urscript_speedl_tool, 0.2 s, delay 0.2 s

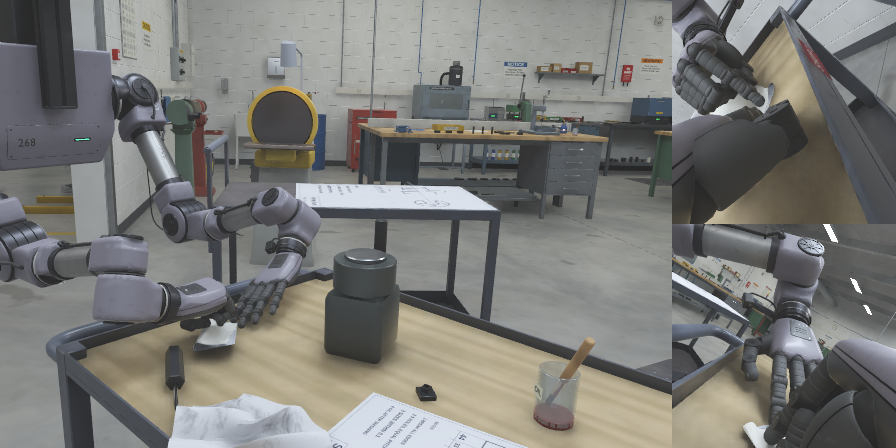R -199 417 936, 30 84 46, 59 -54 60, 0, tips 21 44 80, 21 53 126, 5 43 75, -11 40 66, -27 38 60. L -107 453 1032, 16 96 -24, 54 12 83, 45, tips 55 -91 68, 31 -146 93, 5 -154 102, -20 -145 97, -44 -122 85. Base. Camera 1267, 1 23 97, 100 -3 0

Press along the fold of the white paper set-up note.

speedl(in_tool([0.000, 0.015, -0.010, 0.00, 0.00, 0.00]), a=5) # right
rq_move(255) # right
set_thumb([0.000, 0.000, 0.000]) # right
set_index([0.000, -0.005, 0.000]) # right
set_middle([0.000, 0.000, 0.000]) # right
set_ring([0.000, 0.000, 0.000]) # right
set_little([0.000, 0.000, 0.000]) # right
speedl(in_tool([-0.001, 0.009, -0.006, -0.06, -0.01, 0.01]), a=5) # left
rq_move(182) # left
set_thumb([-0.007, 0.002, -0.001]) # left
set_index([0.000, 0.003, 0.005]) # left
set_middle([0.000, -0.002, -0.007]) # left
set_ring([0.000, 0.000, 0.000]) # left
set_little([0.000, 0.000, 0.000]) # left
set_base([0.000, 0.000, 0.00])
